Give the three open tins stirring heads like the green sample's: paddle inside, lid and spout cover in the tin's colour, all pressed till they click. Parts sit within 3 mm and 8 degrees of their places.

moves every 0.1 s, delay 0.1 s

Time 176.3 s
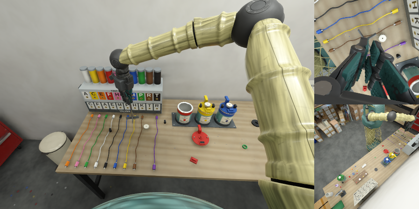C543 R461626394499600500567500574007e564526354

R559500524500504500500e545502493
R559499525500504499500e543503492
R559500525500503499500e541504491
R559500524500503500500e540504490
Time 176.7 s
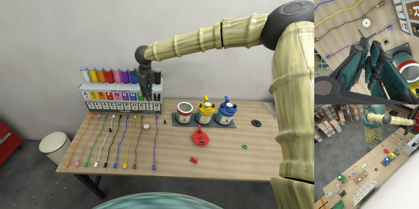C543 R486625405499600500571500570007e584527351

R559500524500504500500e538505489
R559500524500504499500e535506489
R559500524500503499500e533507489
R558502524500503499500e531508489
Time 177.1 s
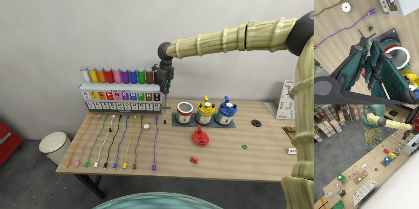C543 R512626415499600500575501566007e601529346

R558503525500503500500e530510489
R555505523500503500500e526510490
R550506520e521509492
R537509515501502499500e515509495
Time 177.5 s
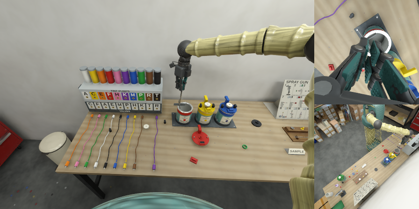C543 R537627426499600499578501563007e613533342

R522509509e509508498
R510507504
hold
R499499500
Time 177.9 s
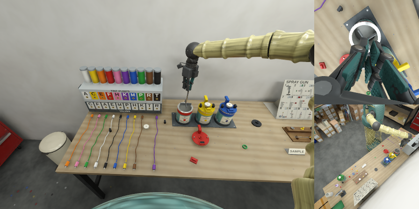C543 R546631429500600500578500562007e619537340

hold
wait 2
R498499500
hold
hold
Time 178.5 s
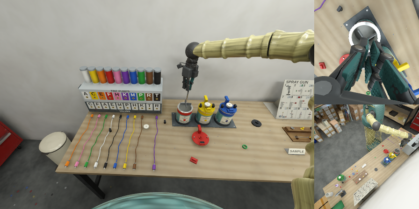C543 R546631430500600500578500562007e618537340

hold
R500511498
R500523497
R500535498e499515506
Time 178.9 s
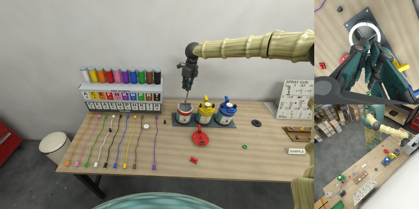C543 R546632429500600500578500562007e618537341

R499541500500501500500e499521508
R499545500e497522509
R500543499500500500500e496521509
R500538499e496520508
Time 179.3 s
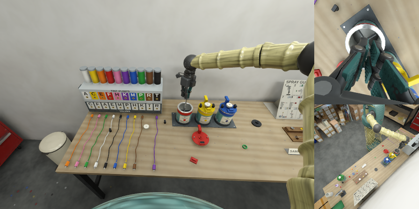C543 R546649429500600500579500561007e617545344

R499531499
R499523499
R499515499
R500510500
